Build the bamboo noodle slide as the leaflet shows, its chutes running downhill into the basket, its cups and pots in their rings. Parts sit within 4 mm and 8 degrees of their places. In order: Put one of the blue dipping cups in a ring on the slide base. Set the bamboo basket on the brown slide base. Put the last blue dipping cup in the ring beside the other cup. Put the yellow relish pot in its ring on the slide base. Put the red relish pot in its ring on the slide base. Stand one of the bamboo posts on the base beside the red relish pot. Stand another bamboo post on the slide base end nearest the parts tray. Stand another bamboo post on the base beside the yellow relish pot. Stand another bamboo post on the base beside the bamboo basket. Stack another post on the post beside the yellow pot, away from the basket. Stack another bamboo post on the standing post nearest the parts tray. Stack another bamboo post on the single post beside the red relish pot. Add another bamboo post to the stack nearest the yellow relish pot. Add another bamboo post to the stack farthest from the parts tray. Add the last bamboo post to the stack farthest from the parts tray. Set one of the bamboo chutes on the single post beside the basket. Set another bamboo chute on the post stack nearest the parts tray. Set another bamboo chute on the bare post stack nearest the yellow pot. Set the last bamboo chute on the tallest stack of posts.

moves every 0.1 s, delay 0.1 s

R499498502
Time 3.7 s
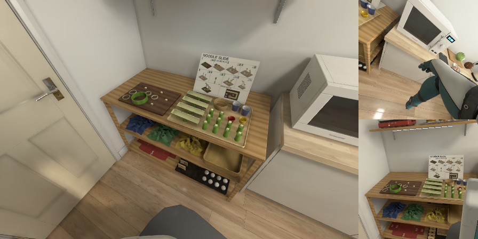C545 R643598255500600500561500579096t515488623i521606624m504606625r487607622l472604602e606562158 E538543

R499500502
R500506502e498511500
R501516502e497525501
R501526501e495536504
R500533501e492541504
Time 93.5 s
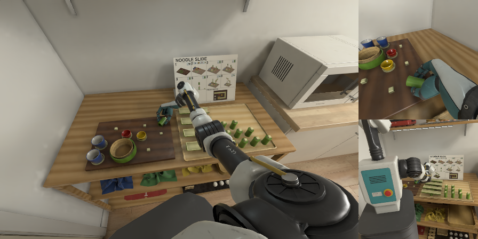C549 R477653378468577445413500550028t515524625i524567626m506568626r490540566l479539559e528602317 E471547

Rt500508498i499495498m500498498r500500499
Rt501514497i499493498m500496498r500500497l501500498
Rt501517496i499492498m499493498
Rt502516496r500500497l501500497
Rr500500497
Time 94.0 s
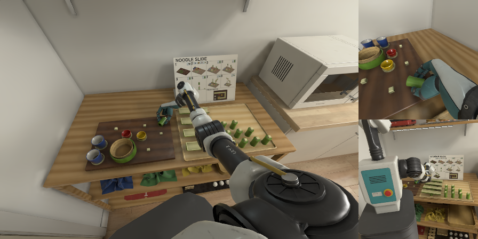C549 R477653378468577445413500550026t515525625i524566625m506567625r490540563l479539557e528602317 E471547

Ri498491498r500500497l501500497
Rr500500497
hold
Rr500501497l500500498
hold
hold
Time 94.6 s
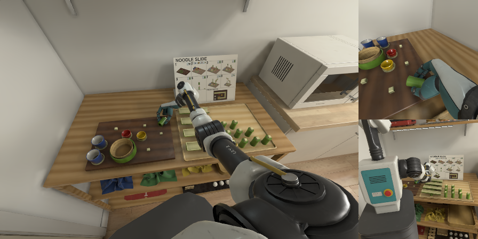C549 R477653378468577445413500550026t515526624i524566626m506567625r491540558l479539553e528602317 E471547

Rr499501498l500501499
R500497498
R500493498
R501488499501500500500r500502499l500501499
R505482499503501499500
R511479500504502497500
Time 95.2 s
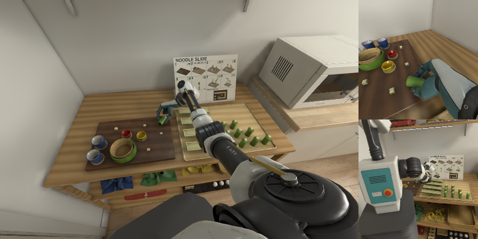C549 R477651378468577445414500550026t515526624i524566626m506567625r490542556l478540552e529602316 E471547

R522479501508503495500
R531481503512505493500
R538484504514506490500
R540484505515507490500
R540484505515507489500
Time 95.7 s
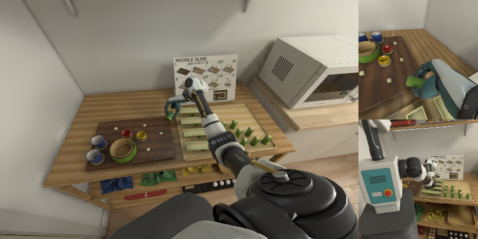C549 R491642381474589463418500557026t515526624i524566626m506567625r490543556l478541551e541610310 E471547

R540486504515506489500
R539488504514506488500
R540492505514506488500
R540495505514507488500
R540497505514507487500
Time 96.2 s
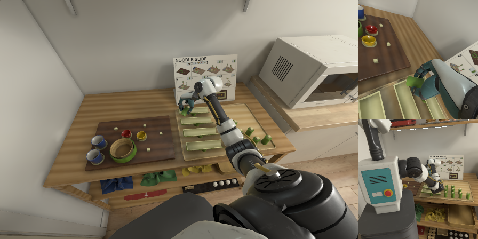C549 R512637385490599489425500566026t515526624i524566626m506567625r490543556l478541551e557613304 E471547

R539499505514506487500
R539501506513506486500
R540502506513507486500
R539502506513507486500
R539502505513507486500
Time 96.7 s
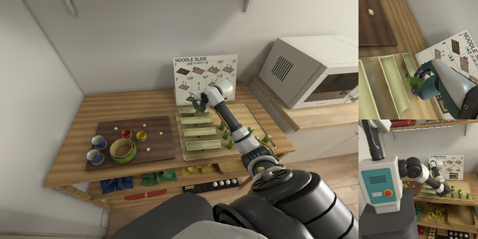C549 R531638389511599509432500573026t515526624i524566626m506567625r490543556l478541551e570613297 E471547

R539502506512507485500
R539502506512507485500
R540503507511506484500
R539503506511506484500
R539503506511507484500
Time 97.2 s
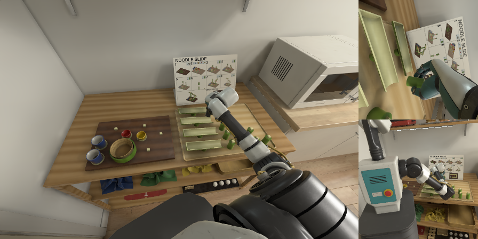C549 R551639393536589527441500581026t515526624i524566626m506567625r490543556l478541551e579612290 E471547

R535503506510506486500
R529502505508505488500
R522501504506504490500
R516501502504503493500
R508499501502502496500
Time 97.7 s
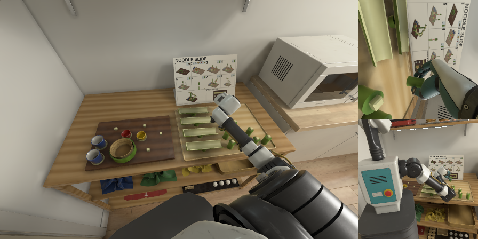C549 R569641397559573535449500586026t515526624i524566626m506567625r490543556l478541551e581613286 E471547

R503498500501501498500
R499498499
Rt501515496m501494498l500501500
hold
hold
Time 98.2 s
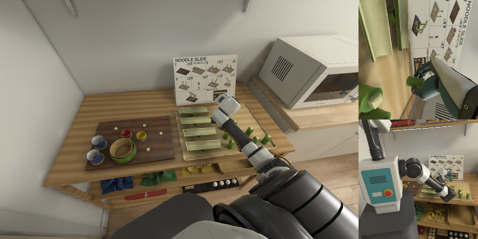C549 R571641397561571535450500587026t515526624i524566626m506567625r490543556l478542551e581613286 E471547

hold
R499499500
hold
hold
hold
R500504499500500502500
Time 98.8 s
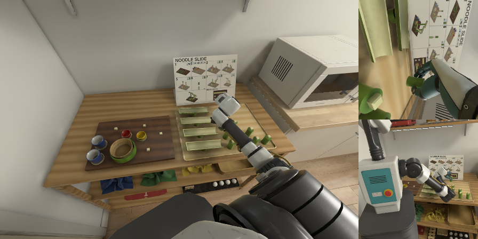C549 R571641397561571535450500587026t515526624i524566626m507567625r490543556l478542551e580614286 E471547

R500511499500500504500
R501515499501500505500
R501515500501500505500
R500513500
R500511499
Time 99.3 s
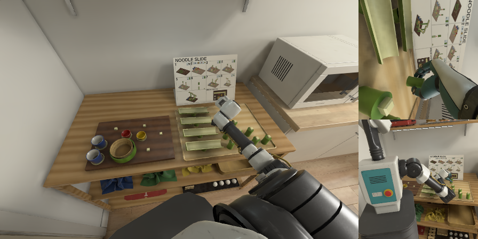C549 R571648397556575535450496587026t515526624i524566626m507567625r490543556l478542551e581614284 E471547

R499507499
R500504499
R499502499
hold
hold
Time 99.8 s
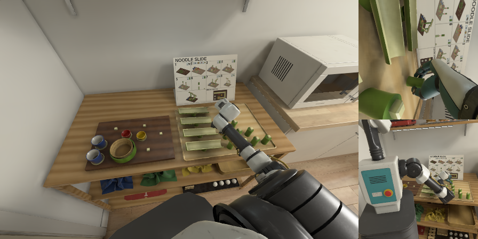C549 R571651397556575535450496587026t515526624i524566626m507567625r490543556l478542551e579616284 E471547

hold
Rt501508498i499495499m500497499
Rt501500500i500499500m500499500
Rt500498500i500502500m500502500
Rt500496500i500504500m500504500
Rt500491500i500513500m500511500r500499502l500499501
Rt500490500i500513500m500511500r500497503l501498505
